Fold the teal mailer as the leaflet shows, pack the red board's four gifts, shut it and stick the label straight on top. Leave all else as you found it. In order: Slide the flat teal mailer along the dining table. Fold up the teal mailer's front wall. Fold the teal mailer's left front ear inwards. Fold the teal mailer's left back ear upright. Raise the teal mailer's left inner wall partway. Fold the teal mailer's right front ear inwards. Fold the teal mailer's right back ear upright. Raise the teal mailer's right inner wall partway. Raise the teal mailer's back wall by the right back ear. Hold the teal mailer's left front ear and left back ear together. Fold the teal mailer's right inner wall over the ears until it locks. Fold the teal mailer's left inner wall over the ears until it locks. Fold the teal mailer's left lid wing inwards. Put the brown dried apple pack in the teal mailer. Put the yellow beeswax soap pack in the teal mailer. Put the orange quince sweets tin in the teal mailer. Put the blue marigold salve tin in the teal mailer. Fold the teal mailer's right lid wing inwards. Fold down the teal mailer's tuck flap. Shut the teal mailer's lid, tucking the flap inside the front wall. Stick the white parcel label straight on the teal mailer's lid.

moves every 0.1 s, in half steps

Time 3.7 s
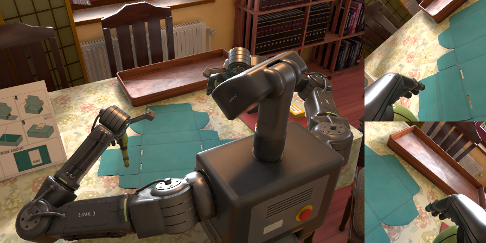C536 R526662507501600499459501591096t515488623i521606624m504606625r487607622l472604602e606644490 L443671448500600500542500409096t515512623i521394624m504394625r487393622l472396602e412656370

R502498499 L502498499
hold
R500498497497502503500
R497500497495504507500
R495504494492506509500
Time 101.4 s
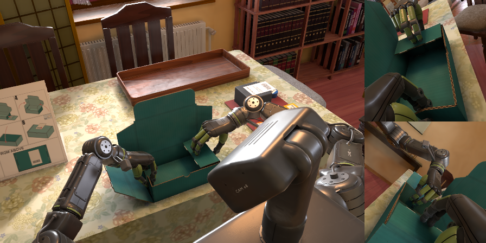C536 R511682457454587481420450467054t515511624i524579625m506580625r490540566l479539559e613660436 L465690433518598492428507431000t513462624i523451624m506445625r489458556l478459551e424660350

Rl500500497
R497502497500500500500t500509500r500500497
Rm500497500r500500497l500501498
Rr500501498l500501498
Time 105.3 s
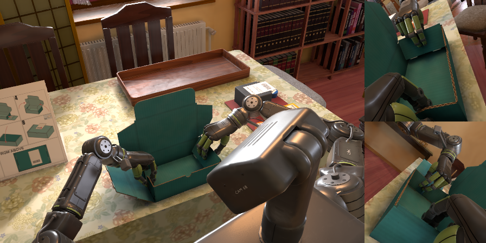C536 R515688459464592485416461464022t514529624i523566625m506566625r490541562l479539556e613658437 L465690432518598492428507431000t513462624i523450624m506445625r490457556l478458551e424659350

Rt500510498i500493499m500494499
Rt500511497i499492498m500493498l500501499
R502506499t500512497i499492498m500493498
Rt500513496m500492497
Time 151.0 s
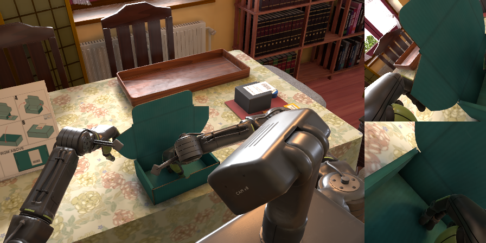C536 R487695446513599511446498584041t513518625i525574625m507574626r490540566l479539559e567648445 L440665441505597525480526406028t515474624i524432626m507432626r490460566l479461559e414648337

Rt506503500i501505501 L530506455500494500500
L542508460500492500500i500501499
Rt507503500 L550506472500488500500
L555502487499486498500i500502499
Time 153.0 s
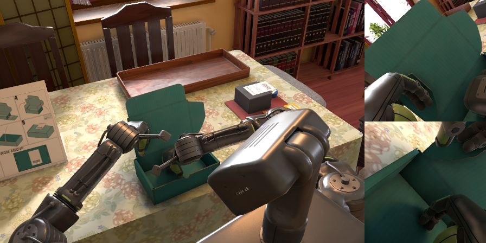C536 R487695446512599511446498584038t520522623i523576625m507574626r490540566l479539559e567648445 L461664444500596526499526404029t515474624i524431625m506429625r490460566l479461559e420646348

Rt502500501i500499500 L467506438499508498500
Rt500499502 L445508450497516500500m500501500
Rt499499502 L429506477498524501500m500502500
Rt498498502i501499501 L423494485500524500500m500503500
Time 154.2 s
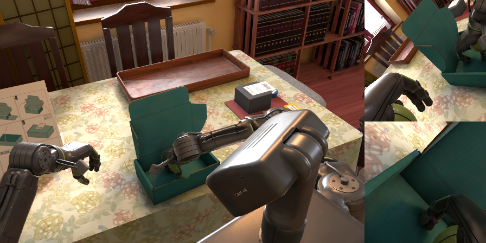C536 R486695445513599509447499585037t518522624i524574625m507574626r490540566l479539559e567648445 L430655408505598517471518406028t515474624i524431625m506432625r490460566l479461559e408643311

Rt492493500
Rt491493500 L501500504
Rt491492500
R514530501t490490500i501502500m500503499
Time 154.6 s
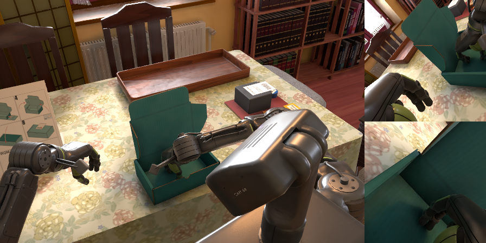C536 R486695446513599510447499585038t516520624i524573625m507574626r490540566l479539559e567648445 L430655408505598517471518406028t515474624i524431625m506432625r490460566l479461559e408643312

R514504501i501503500
R513474499t496493500i500503501m500502500
R508442501t503501500i499502501
R503416497t506497500i499508500m500507500
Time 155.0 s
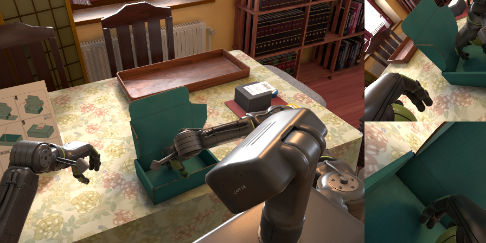C536 R488690446515598509446500584050t509512624i525577626m507577625r490540566l479539559e567645445 L430655409505598516471517406028t515474624i524431625m506432625r490460566l479461559e408643312

R506406498t506492500i499513500m500513500
R513406502499498498500e508448501
R528424507497490500500
R543448510497478503500
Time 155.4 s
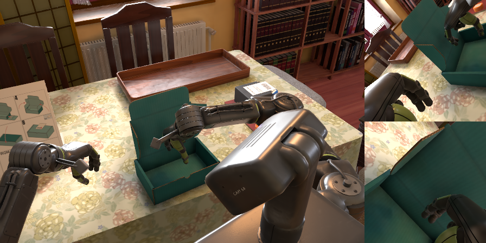C536 R489673446515598509445501583068t515505624i524589626m507588625r490540566l479539559e570635446 L430655408505598517471518406028t515474624i524431625m506432625r490460566l479461559e408644312

R556470512495470504500
R557484514493468504500
R557492514493466504500
R557494514494466502500
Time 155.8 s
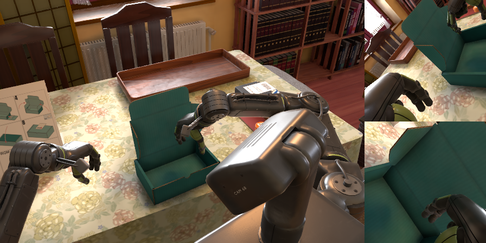C536 R502667449510599508425502567070t515504624i524590626m507589625r490540566l479539559e588637446 L430655409505598517471518406028t515474624i524431625m506432625r490460566l479461559e408643312

R557494514494466502500
R557494514493466504500
R559494512493466504500e580506475
R559494512494466502500
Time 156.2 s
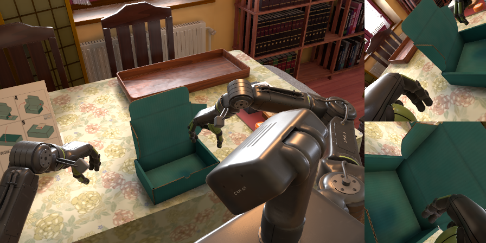C536 R514666452506600505411503545070t515504624i524590626m507589625r490540566l479539559e606639442 L430655409505598517471517406028t515474624i524431625m506432625r490460566l479461559e408643312

R557492514495466504500
R556494515493468504500
R556494515493466504500
R553494512494468502500
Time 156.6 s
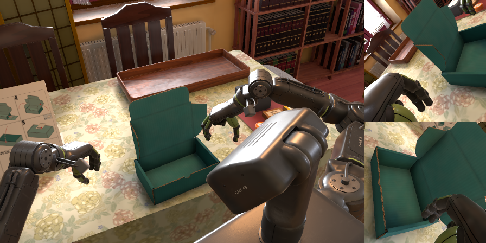C536 R526665455502600501402501521070t515504624i524590626m507589625r490540566l479539559e619641436 L430655409505598517471517406028t515474624i524431625m506432625r490460566l479461559e408643312

R534496508497480503500
hold
hold
hold
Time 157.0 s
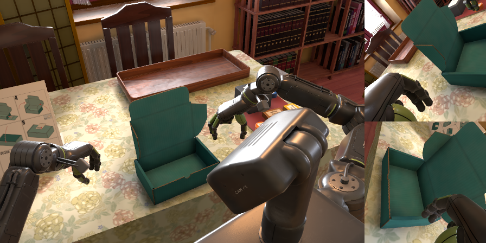C536 R531665457500600500401500513070t515504624i524590626m507589625r490540566l479539559e621641434 L430655409505598517471517406028t515474624i524431625m506432625r490460566l479461559e408643312

hold
L500498497 B500499500
L497498497 B500498501
L496498495 B500496501
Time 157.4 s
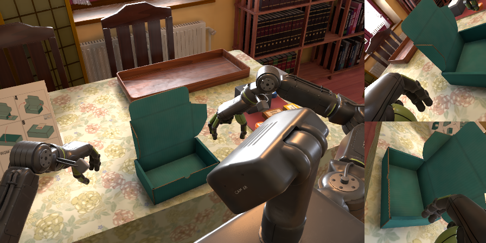C536 R531665457500600500401500513070t515504624i524590626m507589625r490540566l479539559e622641434 L430655409505598517471517406028t515474624i524431625m506432625r490460566l479461559e408643312

L495498494 B500495501
L495498494 B500494501
L492498494500502500500 B501493502
L491498492 B501492503
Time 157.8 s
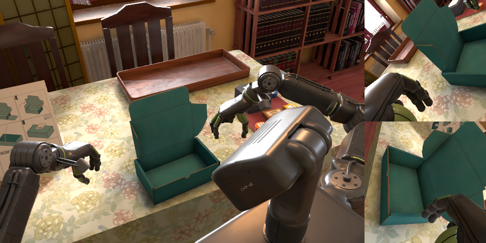C536 R532665458500600500401500512070t515504624i524590626m507589625r490540566l479539559e623641436 L430655409505598517471517406028t515474624i524431625m506432625r490460566l479461559e410643312

R502498499 L491498492 B501491503
L489498491 B500490503
L486498491500502500500 B500489503
L485498489 B500488503
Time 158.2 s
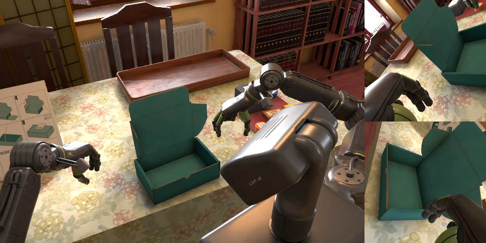C536 R534665460500600500401500511070t515504624i524590626m507589625r490540566l479539559e626641439 L430655409505598517471517406028t515474624i524431625m506432625r490460566l479461559e414644311

L485498489 B501488503
L485498489 B501487504
L481498487500502500500 B501486504
L481498487 B501485504
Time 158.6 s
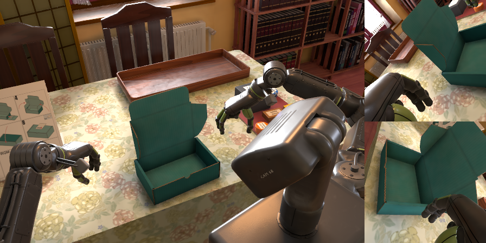C536 R537665464500600500401500510070t515504624i524590626m507589625r490540566l479539559e629641444 L430655409506598516471517406028t515474624i524431625m506432625r490460566l479461559e419644311

L482498489500502500500 B501485504
L481498487 B501484504
L481498487500502500500e501496489 B501484504
L480498486e501494489 B501484505
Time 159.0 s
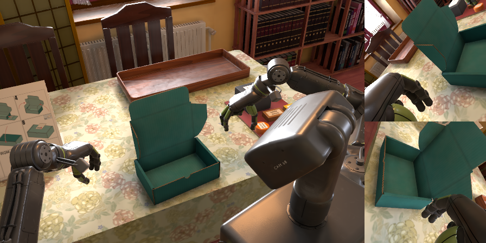C536 R541665468500600500400500509070t515504624i524590626m507589625r490540566l479539559e633641449 L430655409506598516471517406028t515474624i524431625m506432625r490460566l479461559e425644312

R502498499 L480498486501502502500 B501484505
L480498486500502500500 B501483505
L480496486500502500500 B500483505
L480496486498502501500 B500483505
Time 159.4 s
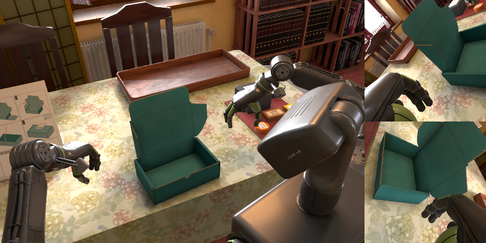C536 R545665472500600500400500507070t515504624i524590626m507589625r490540566l479539559e637640455 L430655409505598517471518406028t515474624i524431625m506432625r490460566l479461559e431644313

L480498486498502501500 B501483504
L478498487500502500500 B501483504
L479500489500502500500 B501483505
L481498487500502500500 B501484505
